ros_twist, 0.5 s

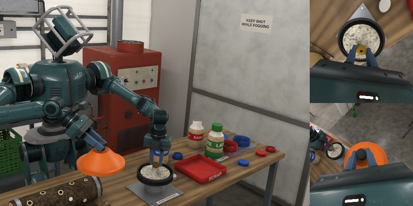R 628 -126 309, 60 54 -60, 67 -74 1, 28. L 589 174 137, 1 -1 -100, 82 57 0, 29. Base. Camera 1520 -683 797, -71 63 -30, 65 76 6

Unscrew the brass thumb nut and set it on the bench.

right_twist: {linear: {x: 0.000, y: 0.000, z: 0.000}, angular: {x: 0.00, y: 0.00, z: 0.00}}
right_gripper: {position: 0.000}
left_twist: {linear: {x: 0.000, y: 0.000, z: 0.000}, angular: {x: 0.00, y: 0.01, z: -0.01}}
left_gripper: {position: 0.044}
cmd_vel: {linear: {x: 0.000, y: 0.000}, angular: {z: 0.000}}
